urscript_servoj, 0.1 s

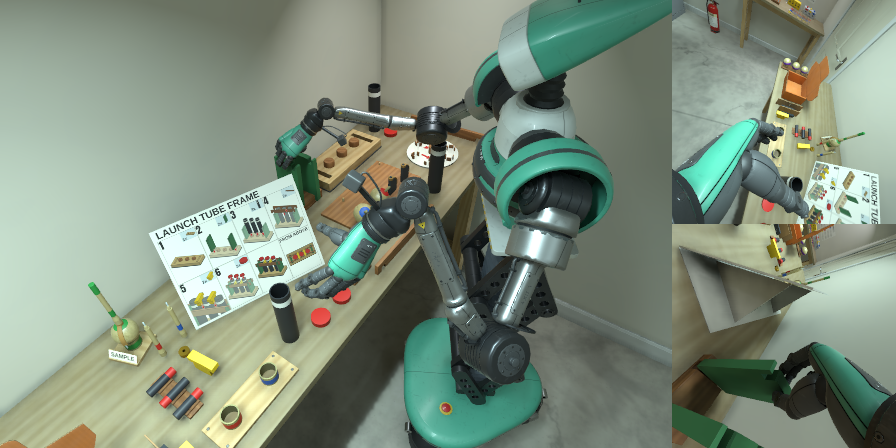R joints 35 26 -15 78 -136 61 115, 643 -272 206, 49 -29 -83, 50 86 0, 14, tips 16 32 124, 23 61 125, 6 60 125, -10 40 63, -21 39 57. L joints 21 43 15 135 37 -111 120, 441 340 452, 72 -43 -54, -21 -88 42, 96, tips 15 12 123, 21 -106 124, 4 -106 125, -13 -107 122, -28 -104 102. Torso joints 437. Base. Camera 300 863 1057, 12 -71 -70, -99 -11 -6
servoj([0.6130, 0.4515, -0.2542, 1.3628, -2.3775, 1.0587, 2.0046]) # right
rq_move(219) # right
set_thumb([0.016, 0.032, 0.124]) # right
set_index([0.023, 0.061, 0.125]) # right
set_middle([0.006, 0.060, 0.125]) # right
set_ring([-0.010, 0.040, 0.063]) # right
set_little([-0.021, 0.039, 0.057]) # right
servoj([0.3635, 0.7543, 0.2584, 2.3630, 0.6432, -1.9363, 2.0883]) # left
rq_move(0) # left
set_thumb([0.015, 0.012, 0.123]) # left
set_index([0.021, -0.106, 0.124]) # left
set_middle([0.004, -0.106, 0.125]) # left
set_ring([-0.013, -0.107, 0.122]) # left
set_little([-0.028, -0.104, 0.102]) # left
set_torso([0.437])
set_base([0.000, 0.000, 0.0000])

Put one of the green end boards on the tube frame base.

servoj([0.6655, 0.4768, -0.2360, 1.4212, -2.3660, 1.1617, 2.0434]) # right
rq_move(254) # right
set_thumb([0.016, 0.043, 0.121]) # right
set_index([0.022, 0.056, 0.123]) # right
set_middle([0.006, 0.054, 0.123]) # right
set_ring([-0.010, 0.040, 0.061]) # right
set_little([-0.020, 0.040, 0.055]) # right
servoj([0.3622, 0.7539, 0.2594, 2.3641, 0.6431, -1.9363, 2.0883]) # left
set_base([0.000, 0.000, 0.0001])
